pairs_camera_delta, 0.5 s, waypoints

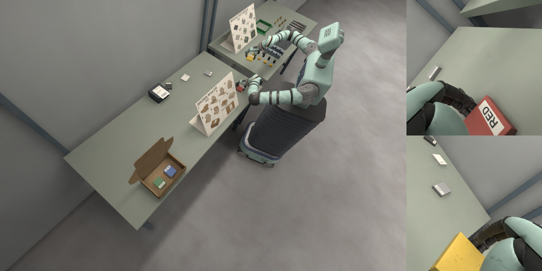R 395 -663 1651, -12 48 87, -91 -40 10, 50, tips 12 3 105, 17 66 105, 4 67 105. L 328 -420 1713, -12 48 87, 74 63 -25, 50, tips 13 -5 105, 17 -68 105, 3 -68 105. Base. Camera 2045, 11 -48 -87

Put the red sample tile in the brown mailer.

R: position x=+0 y=+0 z=-1 grip=-15 thumb thumb_x=+0 thumb_y=+14 thumb_z=+0 index index_x=+1 index_y=-8 index_z=-1 middle middle_x=+0 middle_y=-5 middle_z=-1 | L: position x=+6 y=-14 z=-31 grip=-14 thumb thumb_x=+1 thumb_y=-13 thumb_z=-1 index index_x=+1 index_y=+8 index_z=-1 middle middle_x=+0 middle_y=+5 middle_z=-1 | base forward=+0 left=+0 turn_left=+0.0
